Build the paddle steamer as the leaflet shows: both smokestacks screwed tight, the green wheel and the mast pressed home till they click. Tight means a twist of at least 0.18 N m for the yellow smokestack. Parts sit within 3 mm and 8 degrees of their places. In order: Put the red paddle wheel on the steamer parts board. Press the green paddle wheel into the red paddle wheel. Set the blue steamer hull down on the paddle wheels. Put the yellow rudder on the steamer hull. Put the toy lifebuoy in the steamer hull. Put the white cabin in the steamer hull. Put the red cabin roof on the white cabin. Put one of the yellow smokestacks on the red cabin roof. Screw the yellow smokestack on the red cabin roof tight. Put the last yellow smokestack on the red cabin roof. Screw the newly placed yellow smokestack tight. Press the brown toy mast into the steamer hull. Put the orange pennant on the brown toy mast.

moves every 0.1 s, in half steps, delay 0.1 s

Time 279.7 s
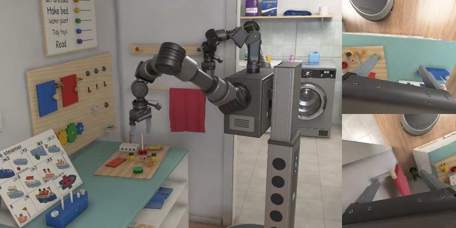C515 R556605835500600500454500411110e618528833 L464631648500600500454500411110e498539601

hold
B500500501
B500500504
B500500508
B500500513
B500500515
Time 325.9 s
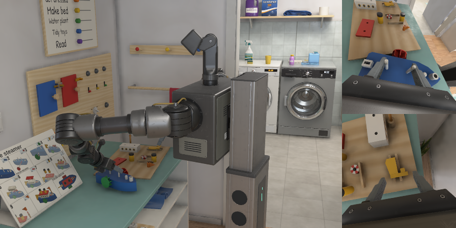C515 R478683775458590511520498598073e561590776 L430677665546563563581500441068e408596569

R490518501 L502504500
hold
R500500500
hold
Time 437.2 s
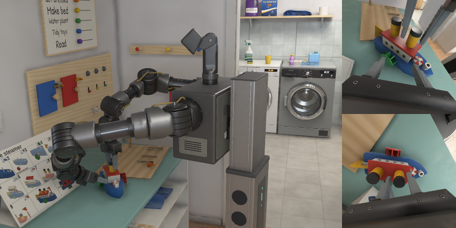C515 R428669652500600500568500427040e470575691 L416679645551553568580500440073e410599553

R500498500500374500500e501486490
R500498500500374500500e500498498
R500498500500374500500e500502502
R500500502500372500500e500500498
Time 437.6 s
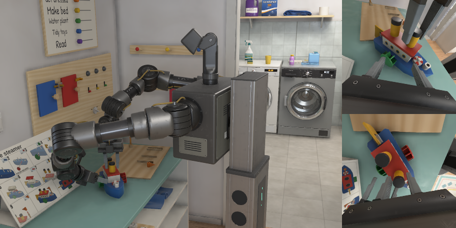C515 R428669652501600500599499514040e471572689 L416679645551553568580500440073e410599553

R500500502500372500500e500498496
R500500500500372500500e500500498
R500500500500374500500e500500498
R500500500500372500500e500502502
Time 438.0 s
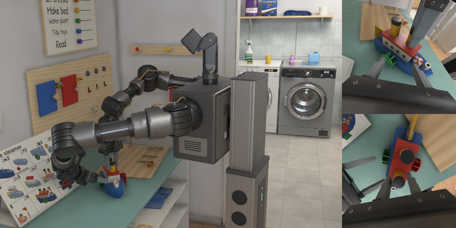C515 R428669653501600500555499584040e471571688 L416679645551553568580500440073e410599553

R500498500500374500500e500502504
R500500500498372500500
R500500500498374500500e500498500
R500500500500372500500e500500502
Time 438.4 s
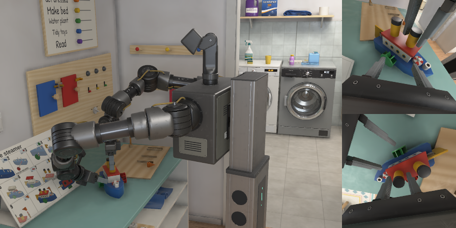C515 R428669652500600500474500597040e471571688 L416679645551553568580500440073e410600553

R502500500500372500500e498508502
R500500500500372500500e500500500
R500500500500372500500e500498500
R500498500500374500500e500498500
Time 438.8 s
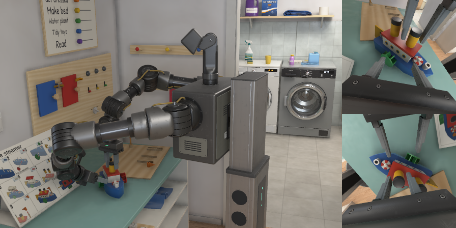C515 R428669652500600500410500543040e471572689 L416679645551553568580500440073e410600553

R500498500500374500500e500500502
R502500500500372500500
R500500500500378500460e503482492
R500500500500420500500
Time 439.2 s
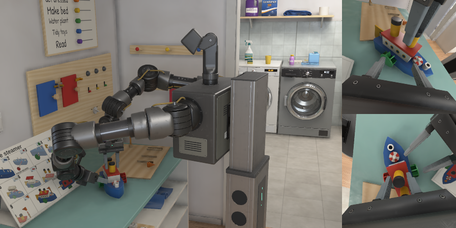C515 R428669652500600500408500461040e471571689 L416679645551553568580500440073e410600553

R500500500500464500500
hold
hold
hold
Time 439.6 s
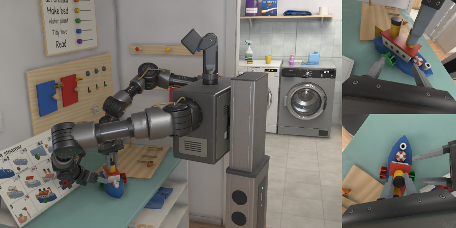C515 R428669652499600500428500431027e471569687 L416679645551553568580500440073e410600553

R502500500500548500500
R502500500500596500500
R500500500500626500500
R500500502500628500500
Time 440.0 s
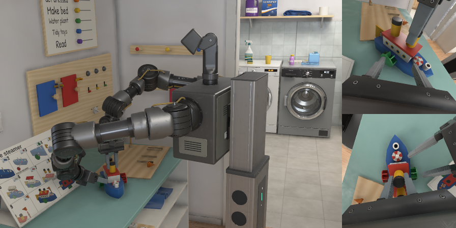C515 R428669652500600500407500464027e471571689 L416679645551553568580500440073e410600553

R500500502500628500500
R500500502500630500500
R500500502500626500500e499522510
R500500502500626500500e498514504
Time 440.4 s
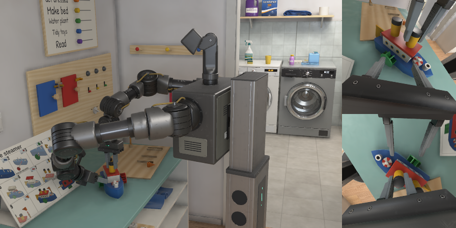C515 R428669652500600501407500538027e470577691 L416679645551553568580500440073e410600553

R500500502500626500500e500502500
R500500502500630500500e500498502
R502500502500628500500e500500500
R500500502500628500500e500502504
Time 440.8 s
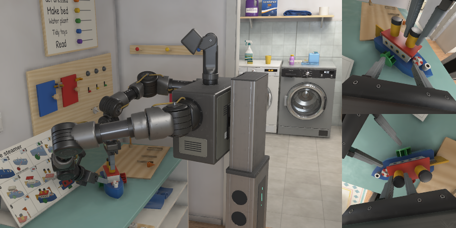C515 R428669652500600500467500594027e470579691 L416679644551553568580500440073e410600553

R500500502500628500500e500502502
R500500502500630500500e500502502
R500500502500630500500e500500504
R500500502502630500500e500500500
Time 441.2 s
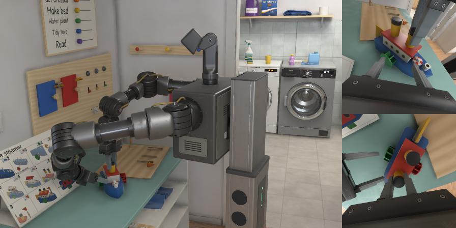C515 R428669652500600500558500581027e470579692 L415679644551553568580500440073e410599553

R500500504502628500500e500500500
R500500504502628500500e500500502
R500500504502626500500e500498500
R502500502500626500500e500496500
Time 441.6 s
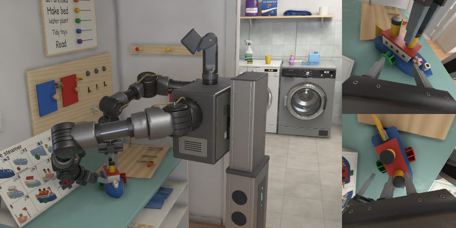C515 R428669652500600500600500509027e470580692 L416679645551553568580500440073e410599553

R502500502500628500500e500500500
R502500502502628500500e500502500
R500500502502628500500e500502498
R500500502500628500500e500502498
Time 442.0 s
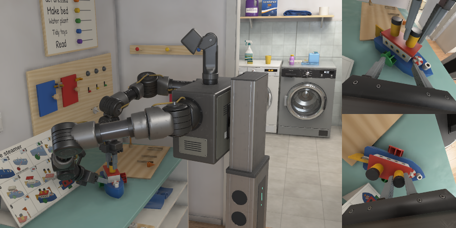C515 R428669652500600500573500431027e470580692 L416679645551553568580500440073e410600553

R500500502500630500500e500500498
R500500502500620500500
R500500502500580500500e500502498
hold
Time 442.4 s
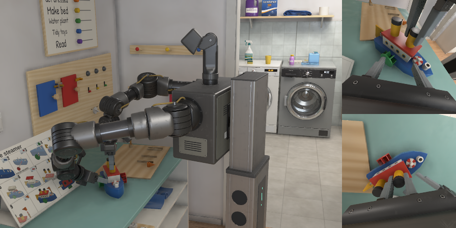C515 R428669652500600500507500400027e470580693 L416679645551553568580500440073e410599553

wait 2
R502500500500500500500
hold
R500500500500500500513
hold
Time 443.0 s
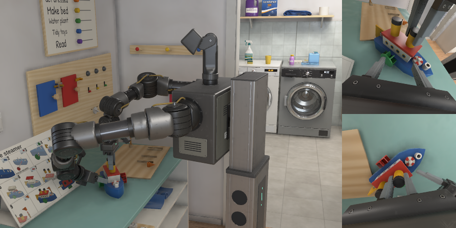C515 R428669652500600500491500400027e470580693 L416679645551553568580500440073e410600553

hold
hold
R502500500500474500500
R502498500500426500500
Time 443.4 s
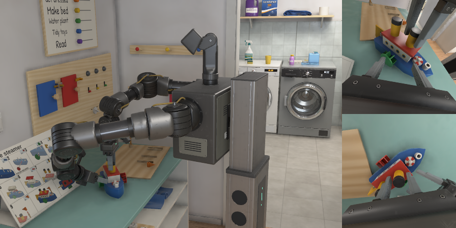C515 R428669652500600500492500400040e470580693 L416679645551553568580500440073e410600553

R500498500500386500500
R500498500500372500500
R500500500500370500500e502466482
R500500500500368500500
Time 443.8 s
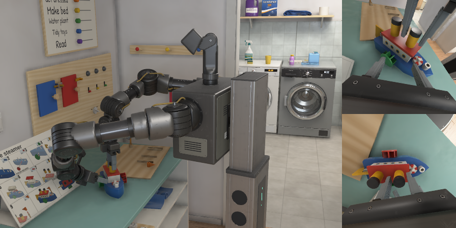C515 R428669652500600500560500420040e470576691 L416679645551553568580500440073e410600553

R502500500500368500500e503474486
R502498500500368500500e502490498
R500500500500368500500e500502502
R498500500500368500500e500502500
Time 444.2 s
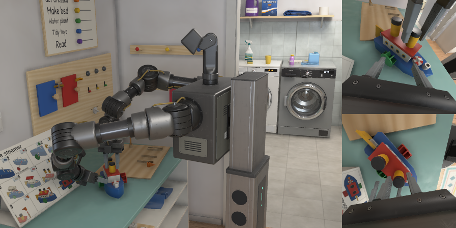C515 R428669652500600500600500495040e471572689 L416679645551553568580500440073e410600553

R500500502500366500500e500500498
R500498500500368500500e500500498
R500498500500368500500e500500500
R500500500500368500500e500502500
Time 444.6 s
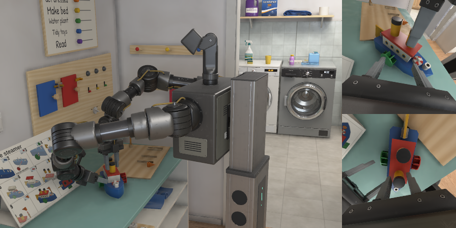C515 R428669652501600500567500575040e471572689 L416679645551553568580500440073e410600553

R500500502500368500500e500502502
R502500500500366500500e500498500
R500500500500368500500e500498498
R500500500500368500500e500500500
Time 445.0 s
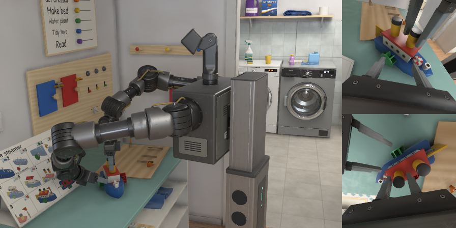C515 R428669653500600500495500600040e471572689 L416679645551553568580500440073e410600553

R500500500500368500500e500502502
R500498500498368500500e500498502
R500500500500368500500e500498498
R500500500500370500500e500498500
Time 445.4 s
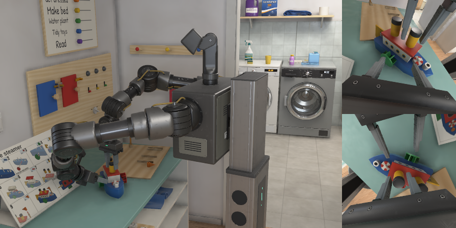C515 R428669652500600500413500550040e471572689 L416679645551553568580500440073e410600553

R502500500500394500460
R502500500500442500500
R500500500500480500500
R500500500
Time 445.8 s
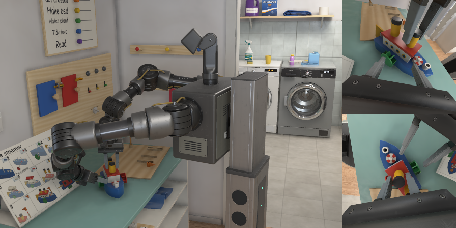C515 R428669652500600501400500494029e471570688 L416679645551553568580500440073e410599553

hold
hold
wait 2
R500500500500546500500
R500500500500592500500
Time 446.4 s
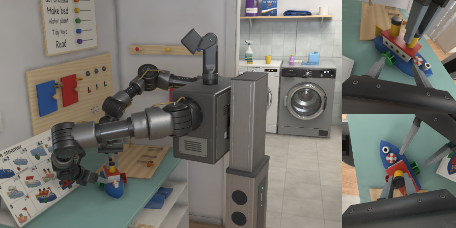C515 R428669652500600501400500494026e471570688 L416679645551553568580500440073e410599553

R500500500500622500500
R500500502500622500500
R502500502500622500500
R502500502500622500500
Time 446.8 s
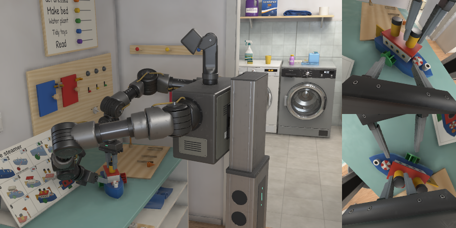C515 R428669652500600501424500566026e470576690 L416679645551553568580500440073e410599553

R500500502500624500500e499520506
R500500502500622500500e500502502
R500500502500624500500e500500502
R500500502500624500500e500500504
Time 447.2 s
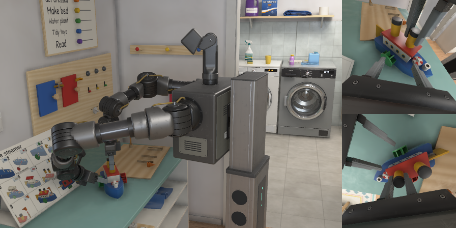C515 R428669652501600500496500600026e470580691 L416679644551553568580500440073e410599553

R500500502500624500500e500498500
R500500502500624500500e500500504
R502500502500624500500e500500504
R500500502500618500500e500496502
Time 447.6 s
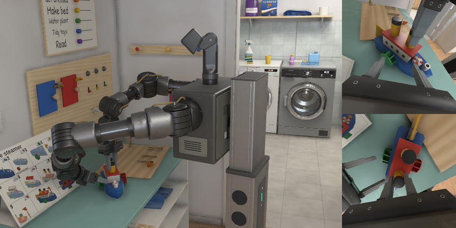C515 R428669652501600500563500578026e470580692 L416679644551553568580500440073e410599553

R500500502502598500500
R500500502502576500500e500502500
R502500502502562500500e500498502
R502500502502558500500
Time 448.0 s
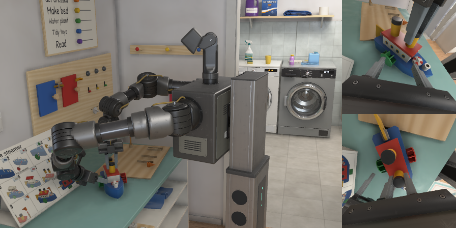C515 R428669652500600500598500522026e470580692 L416679645551553568580500440073e410599553

R500500502502558500500e500500500
R500500502502556500500e500498500
R500500502502556500500e502490500
R500500502502556500500
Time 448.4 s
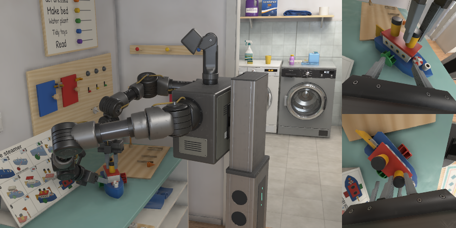C515 R428669652500600499599500483026e470580692 L416679645551553568580500440073e410600553

R500500502502558500500
R500500502502558500500e500494498
R502500502500558500500
R502500500500500500500e500500500
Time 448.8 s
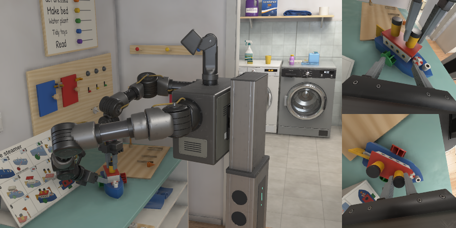C515 R428669652500600499585500448026e470580692 L415679645551553568580500440073e410600552

hold
hold
hold
hold
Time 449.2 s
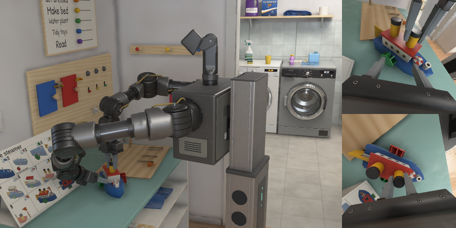C515 R428669652500600499585500447026e470580692 L416679645551553568580500440073e410600552

R500500500500502500500
R500500500500514500500
R500500500500528500500e500500500
R500500500500524500500
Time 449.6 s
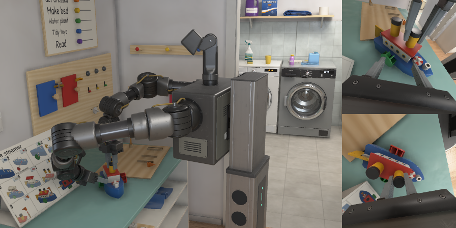C515 R428669652500600499582500443026e470580692 L416679645551553568580500440073e409600552

R500500500500512500500
hold
hold
R500500502500514500500
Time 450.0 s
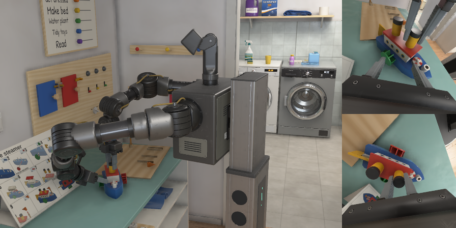C515 R428669652500600499577500437026e470580692 L416679645551553568580500440073e410600552

R500500502500526500500e500500502
R502500502500524500500
R502500502
R502500502500504500500
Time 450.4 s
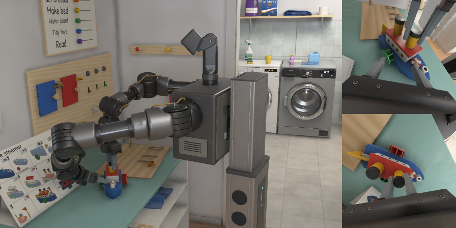C515 R428669652500600499569500428026e470580692 L416679644551553568580500440073e410600552

hold
hold
R500500502500508500500
R500500502500512500500
R502500502500510500500
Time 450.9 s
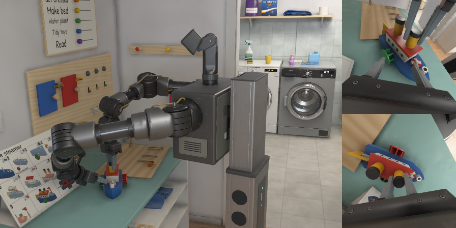C515 R428669652500600499568500427026e470580692 L416679645551553568580500440073e410600552

R502500502
hold
hold
R500500502500516500500
R500500502500530500500e500498498
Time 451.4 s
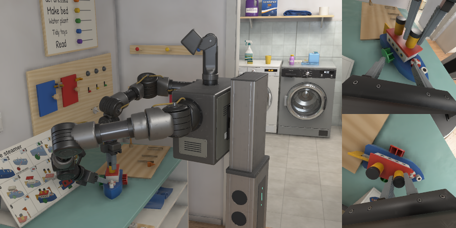C515 R428669652499600499565500424026e470581693 L416679645551553568580500440073e410600552

R502500502500528500500
hold
hold
hold
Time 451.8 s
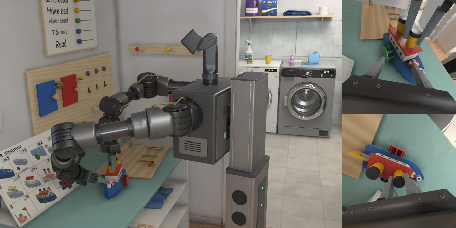C515 R428669652500600499553500415026e470581693 L416679645551553568580500440073e409600553

R500500500500516500500
R500500500500528500500e500498500
R500500500500526500500
hold
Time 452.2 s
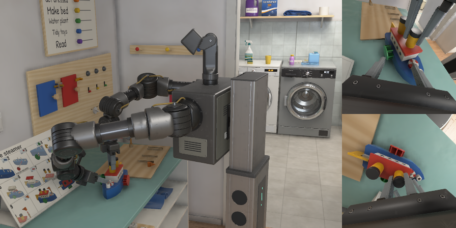C515 R428669652500600499548500412026e470581693 L416679645551553568580500440073e410600553

hold
hold
hold
hold
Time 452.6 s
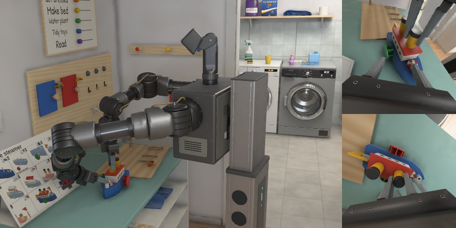C515 R428669652500600500541500409026e470580693 L416679645551553568580500440072e410600553

R500500502500516500500
R500500502500528500500
R498500502500526500500
hold
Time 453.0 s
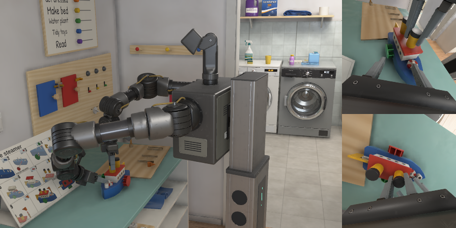C515 R428669652500600500532500405026e470581693 L415679645551553568580500440072e410600553

hold
R500500500500500500500 L500500500500500500500
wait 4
R500500500500500500515
hold
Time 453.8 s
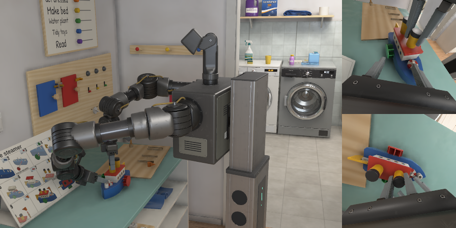C515 R428669652500600499530500404026e470581693 L415679645550553568580500440072e410600553

Re500492500
hold
hold
hold
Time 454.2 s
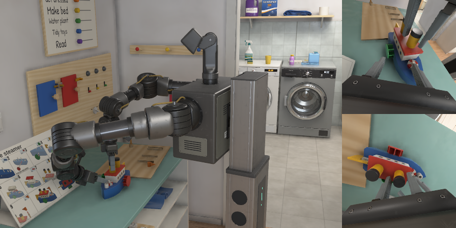C515 R428669652500600499530500404041e470580692 L415679645550553568580500440073e410599553

hold
L497476492
R500498500500494500500 L494456482498496500532
R502498500500464500500 L505458471496480502500
R502498500500430500500 L525480464492462505500
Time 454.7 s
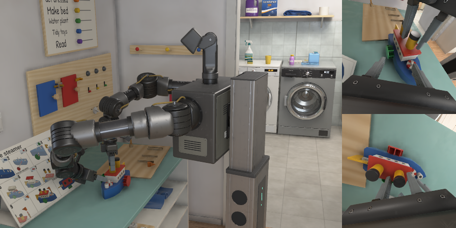C515 R428669652500600499530499405041e470580692 L415677644550553568580500440073e410596550

R500500500500406500500 L540498458488450505500
R500500498500402500500e503470488 L543506462488450505500
R502500500500402500500 L539522482490460505500
R502498502500402500500 L529536507494474503500
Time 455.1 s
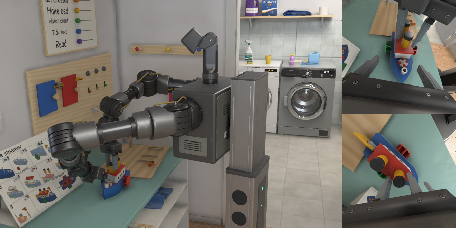C515 R428669652500600499575499434041e470577691 L421674636527560576594500466104e414595533

R500498502500402500500 L519544528498488502500
R498500502500408500500e501488494 L512546537
R500500500500440500500 L507540535
L507532533
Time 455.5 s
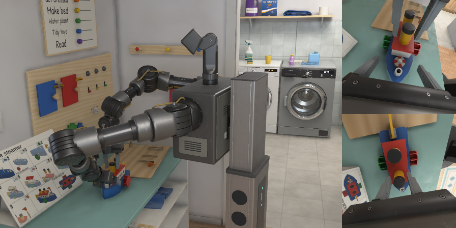C515 R428669652501600500600499493041e471572689 L425681640517562577597501477104e414601535

L507526529
R500500500500500500500 L507522528500500500460e493516535
L504514518498498500460e494506525
L503506508500500500460
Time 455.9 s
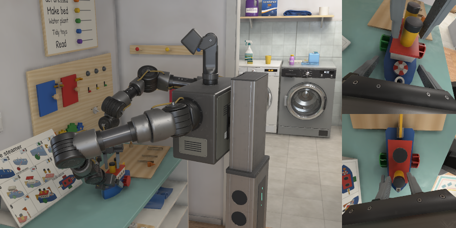C515 R428669652501600500600499504041e471572689 L426687646518562577597501477104e413605542

L500500502500500500460
L500500500500500500460
L500500500500500500490
L500500500500500500490
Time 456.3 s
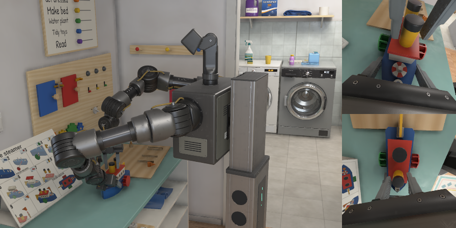C515 R428669652501600500600499504041e471572689 L426688647517562577597500478084e412606544

L500500500500500500490
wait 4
R498500502
R498500502500500500460
R498500502500500500460
R500500500500500500460
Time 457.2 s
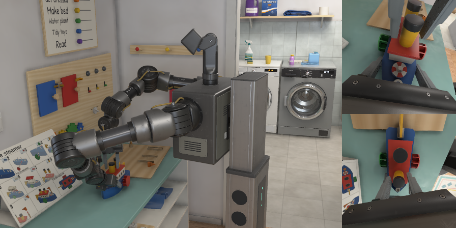C515 R428669652501600500600499504041e471572689 L426688647518562577597500477084e412606543

R500500500500500500465
hold
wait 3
R500500500500518500500
R500500500500532500500
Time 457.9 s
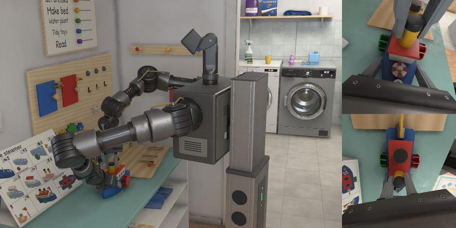C515 R428669652501600500600499504027e471572689 L426688647518562577597500478084e412606543

R500500500500530500500
R500500500500486500500 L500500500500500500500
R500500498
L500500500500500500500
